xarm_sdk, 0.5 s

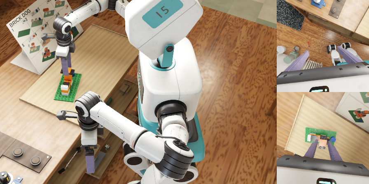R 457 -288 118, 0 0 -100, -19 -98 0, 46. L 337 283 269, 0 0 -100, 0 -100 0, 128. Base. Camera 300 973 1338, -10 -67 -74, -99 8 7
right.set_servo_cartesian([456.8, -287.9, 118.1, 179.9, 0.2, -10.8])
right.set_gripper_position(303)
left.set_servo_cartesian([337.0, 283.2, 268.7, 180.0, 0.0, 0.0])
left.set_gripper_position(850)
base.move(0.0, 0.0, 0.0)

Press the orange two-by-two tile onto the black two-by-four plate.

right.set_servo_cartesian([432.8, -285.5, 170.7, 179.9, 0.2, -10.9])
right.set_gripper_position(569)
left.set_servo_cartesian([337.1, 283.2, 268.5, 180.0, 0.0, 0.0])
